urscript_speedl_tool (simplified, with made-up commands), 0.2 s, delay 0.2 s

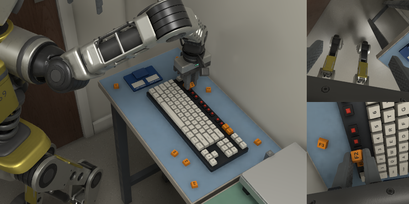R 123 976 948, 0 100 1, -84 0 -53, 17. L -228 818 1164, 0 100 0, 87 0 -50, 110. Base. Camera 1025, 0 75 66, 100 0 0

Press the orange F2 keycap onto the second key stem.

right: speedl(in_tool([-0.018, -0.065, -0.001, -0.02, 0.04, 0.00]), a=5)
right: rq_move(225)
left: speedl(in_tool([0.000, 0.000, 0.000, 0.00, 0.00, 0.00]), a=5)
left: rq_move(0)
set_base([0.000, 0.000, 0.00])
